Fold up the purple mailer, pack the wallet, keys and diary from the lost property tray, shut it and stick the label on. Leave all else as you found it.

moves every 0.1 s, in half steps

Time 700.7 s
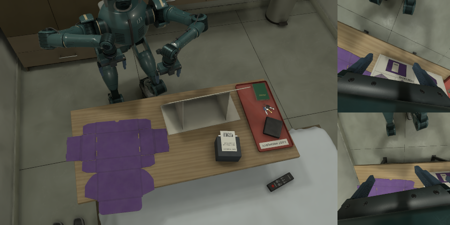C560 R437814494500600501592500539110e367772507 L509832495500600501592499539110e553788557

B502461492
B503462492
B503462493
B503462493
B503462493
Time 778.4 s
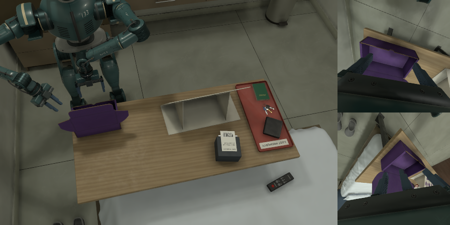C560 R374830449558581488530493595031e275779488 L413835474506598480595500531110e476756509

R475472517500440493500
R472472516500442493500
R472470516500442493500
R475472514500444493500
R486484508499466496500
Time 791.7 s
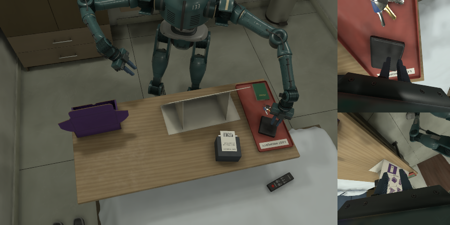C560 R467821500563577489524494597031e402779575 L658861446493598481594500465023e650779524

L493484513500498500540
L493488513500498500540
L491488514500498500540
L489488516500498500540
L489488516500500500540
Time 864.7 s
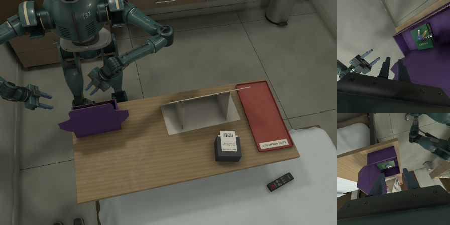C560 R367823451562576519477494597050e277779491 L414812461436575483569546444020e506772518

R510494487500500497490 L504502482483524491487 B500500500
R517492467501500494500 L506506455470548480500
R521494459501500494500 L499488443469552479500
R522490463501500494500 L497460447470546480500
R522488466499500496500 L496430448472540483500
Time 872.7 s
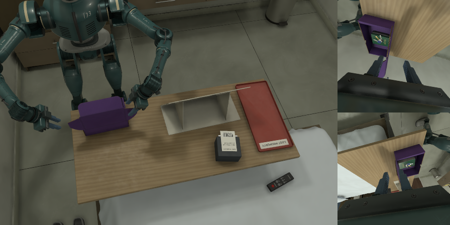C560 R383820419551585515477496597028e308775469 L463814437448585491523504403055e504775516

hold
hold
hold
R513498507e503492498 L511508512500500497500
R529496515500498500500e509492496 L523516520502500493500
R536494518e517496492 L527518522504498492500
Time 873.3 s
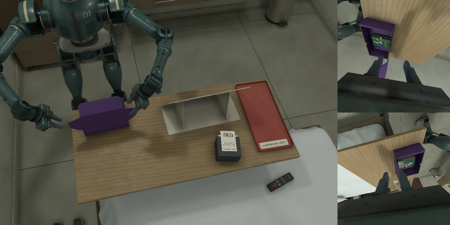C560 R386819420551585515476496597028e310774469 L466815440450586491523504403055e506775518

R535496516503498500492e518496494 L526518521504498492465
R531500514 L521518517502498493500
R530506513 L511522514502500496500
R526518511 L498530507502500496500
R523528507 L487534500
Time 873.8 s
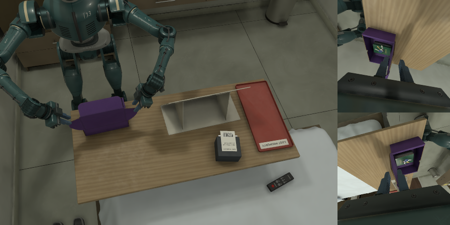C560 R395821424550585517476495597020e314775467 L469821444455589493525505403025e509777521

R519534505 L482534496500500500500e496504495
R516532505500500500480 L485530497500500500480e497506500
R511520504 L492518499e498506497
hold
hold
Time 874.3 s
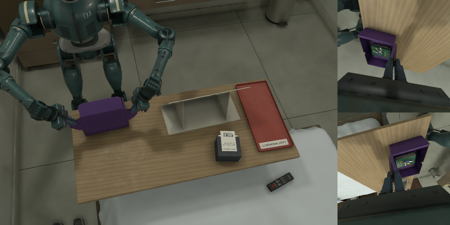C560 R398827425550585517476495597003e316778467 L466828443455589493525505403003e508778520

hold
hold
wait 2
R500498500500502500500 L500500500498496501500
R499498506500518500500 L498500504500480500500
R498498511498536501500e463486511 L496498511499464498500
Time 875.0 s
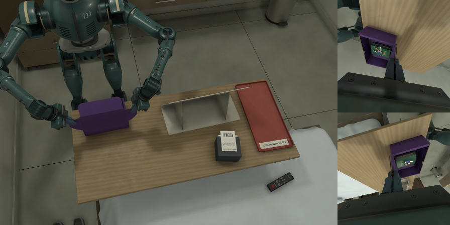C560 R398827425551585514481495598002e314778467 L466828444456589490531505405002e509778521

R498498517498548501500e455478514 L494498515499454498500
R501498517500554503500e461476515 L494498515502448499500
R502500516500556503500e476470511 L491500514502442499500
R503500518498560501500 L488500514500440497500
R505498519497562502500 L487500515499438498500
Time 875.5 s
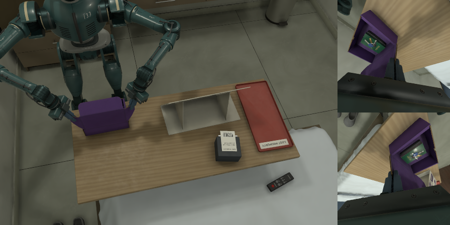C560 R398827430550585486532497595002e304770471 L464827448468590469573503432002e515776531

R507498520497564502500 L485500514499436498500
R510502520496564501500 L483502513498436497500
R510502520494564499500 L481502512496436498500
R512500519490562497500 L481504512493438500500
R513502517489560496500 L481504512490440500500
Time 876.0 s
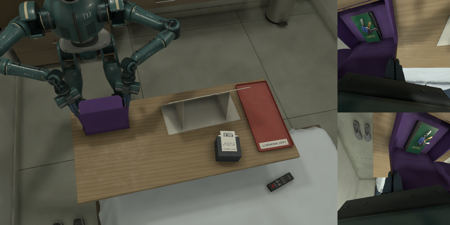C560 R401827436532583455580501560002e310765469 L459827451494588452599499486002e515774530

R515504516488558494500 L481506512488444501500e480500467
R513504517488554491500 L480508510488446501500e475500461
R512504516488550491500 L482508509487450503500
R511508517484542489500 L483510511484458502500
R503516523469524489500 L487518520470476497500
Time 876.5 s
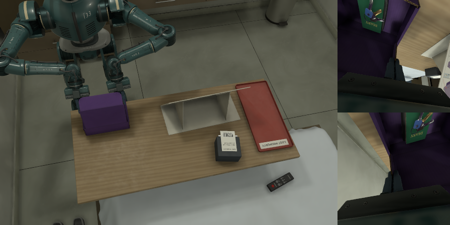C560 R404829441511575435599498515002e326767465 L454829454519580444594502535002e508776521

R495524534453508488500 L491528532456492491500
R492528536449498489500 L492532536452502486500
R493532533451492492500e536544498 L494534532454506482500e496548501
R492532526455490494500 L497534525458508482500
R493532523459488496500 L499532521464510480500
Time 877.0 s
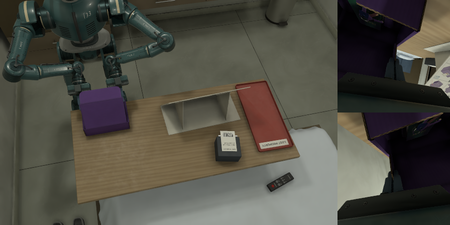C560 R402836449517539409598496517002e336779464 L452837463525546415595507532002e508789522

R495530519462488499500 L499528516469510479500
R495528516466490501500e513558507 L500526513473508481500
R497522512473490501500e497558510 L500522507479508483500e495542514
R496518508478492501500e492546509 L501516504486506485500e500542523
R499510506e494526505 L501510502494502492500e500522513
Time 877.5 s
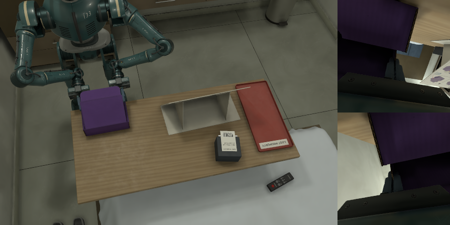C560 R400843452525511404597502525002e339793466 L452844467522519404597499523002e507800525

Le498506501
hold
hold
R500504503498496501516
hold
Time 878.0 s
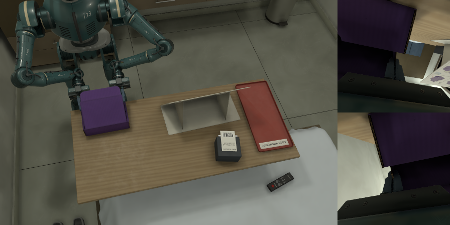C560 R400843452525510404597502526006e338794467 L452844467522518404598499522002e507801526

R500502500
hold
hold
hold
R498500504
R491502524e488524507
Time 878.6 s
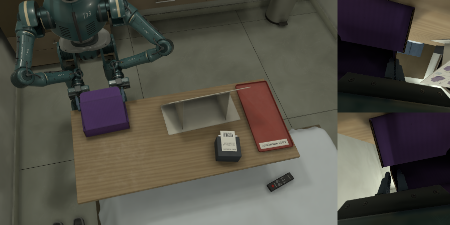C560 R400843453526510404596503527018e338794467 L451844466522519404597498522002e507801526

R484504548501500502500e474544512
R479500549502494506500e464536512
R479492539503484513500e454506505
R479482519506468528500e418464497
R477474503510452540500e377422501
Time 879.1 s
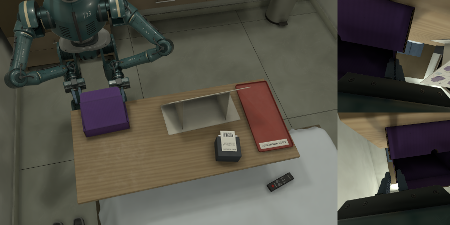C560 R394842463537516409591513540018e325797468 L452844466522519404597498522002e507801526

R476468495512446546500e353402519
R479466496512446546540e356400542
R486466498514446545540e374406556
R494464499515448546540e408412558
R506460501512456549540e467400530
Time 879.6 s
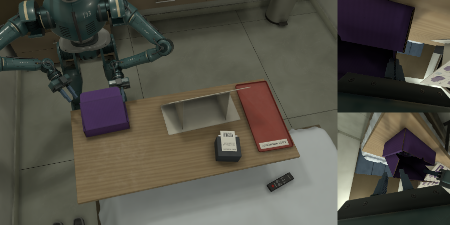C560 R390832462563549439548537580037e290771479 L452844466522519404597498522002e507801526

R516460501508464550533e534370502
R522464503507470552500e579344495
R524468502508472554500e611332511
R527472502509474551500e631338533
R536476500508480544500e630376539
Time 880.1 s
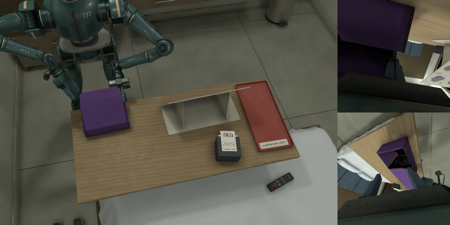C560 R396823463547579462501543590070e312731482 L452844466522519404597498522002e506801526

R544482502508486540500e616426530
R558494506508492534500e597478502
R567506509509496528500e585518476
R573514510511498527500e588532470
R574516511509500526500
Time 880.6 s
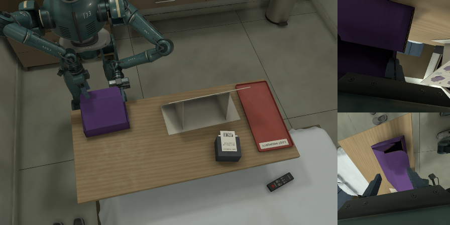C560 R412821465523593471482533593070e340725482 L452844466522519404597498522002e507801526

R574518511508500527500
R571516511507498525500
R546510508507498515500
R515504503
R499500498
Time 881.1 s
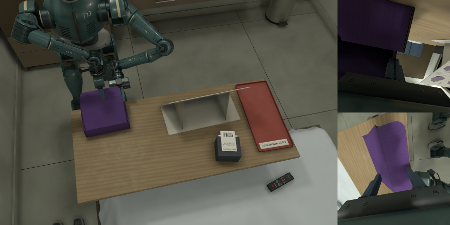C560 R427825467506597477476524594070e359733481 L452844466522519404597498522002e507801526

hold
hold
hold
hold
R499498498
hold
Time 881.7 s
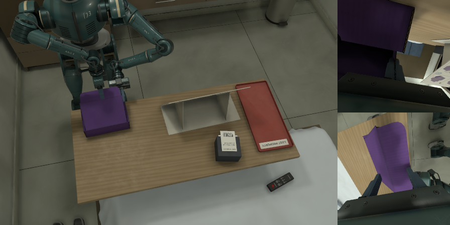C560 R427825467506597476476524594070e359733481 L452844466522519404597498522002e507801526

hold
hold
R501514494
R502526489498500501500e513510497
R502530489e516510501
R503526490497500500496
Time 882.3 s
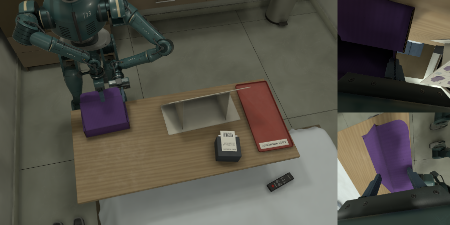C560 R427829465506597476476525594070e361735480 L452844466522519404597498522002e507801526

R502522489493500498500
R501518492490500497500 L500500500499500498514
R500512497
hold
hold
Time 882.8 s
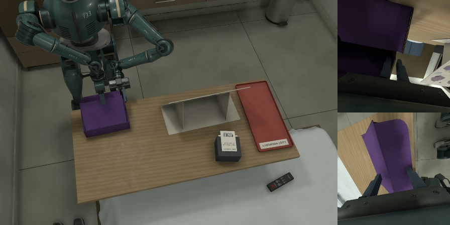C560 R427833464507596471476529593066e363736481 L452844466523519404597497522016e506801526

hold
hold
L498500504
L495506526e503522520
L495512549502502499540e508530534
L507510552506510495540
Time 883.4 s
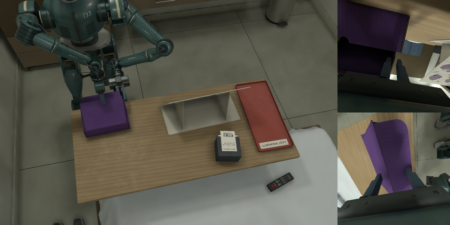C560 R427833464507596472476529593066e363736481 L451845472522519404598497522016e507805529

L519504541512522493540e550468562
L531496521519536488540e570432592
L543492507523546485536
L543492500528550484500
L532494493532552483500
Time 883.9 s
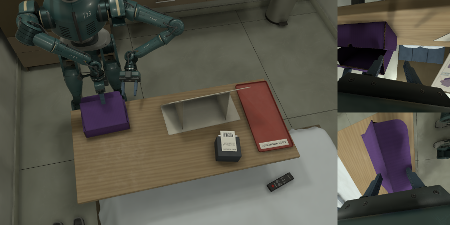C560 R427833464507596472476529593066e363736481 L459844478492536407598485486061e523786555

L522496486531552484500
L509498483525546486500
L499500483522538489500
L497500482520534490500
L501500484517530489500e493444458
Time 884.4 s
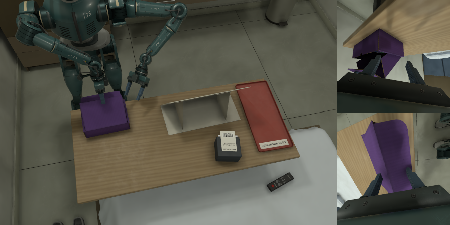C560 R427833464507596472476529593066e363736481 L462844474463559428581482444070e524772561

L503500488512522493500e493466470
L501502492509516496500e495482481
L500502493506512495500e495486481
L498500491506512495500e495486481
L498500494509514496500e495490484
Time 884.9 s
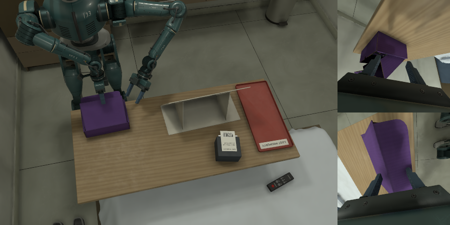C560 R427833464507596472476529593066e363736481 L462844471456566440570484430070e523765554

L500500493509514496500
L498500494506514495500
L500500493506512495500e496500485
L498500494508514497500
L499502486516528491500
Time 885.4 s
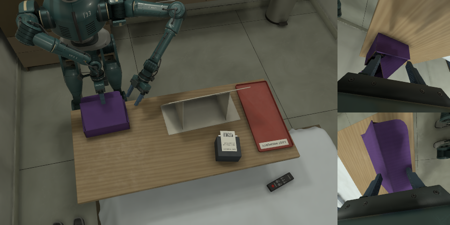C560 R427833464507596472476529593066e363735481 L462844469451572451560486421070e522764550

L499504476526546485500e487526447
L492506473527550487500e477524427
L489512478522542489500e470510425
L486520485514526492500
L483528491
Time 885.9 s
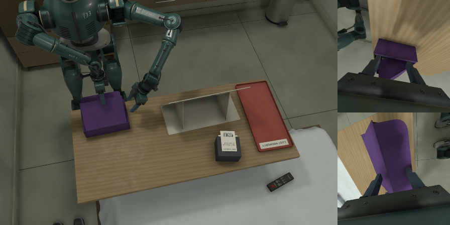C560 R427833464507596472476529593066e363736481 L460847463448584486525500403070e516769533

L481532495
L481532495
L486524495
hold
hold
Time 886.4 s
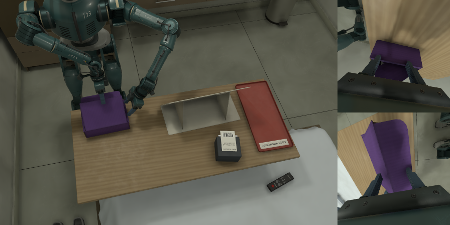C560 R427833464507596471476529593066e363736481 L456853462448585487525500403070e514772529

hold
R501514494496500498496e502512493
R503524490492502499492e503524488
R505522486489502498500e506522491
R506512485486500495500e506512495
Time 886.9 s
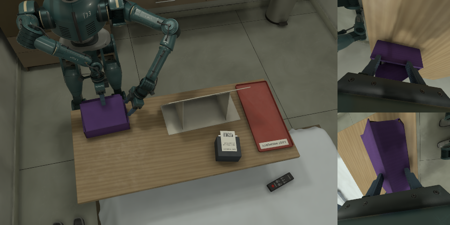C560 R427836462508594467477534591058e363739479 L456853462448585487525500403070e514772529

R505508484486500495500e505508496
R505508484486500495490e506508498
R503516490485500497500e512512499
R500524500485500497500e514516499
R500532503485500497500e515526493
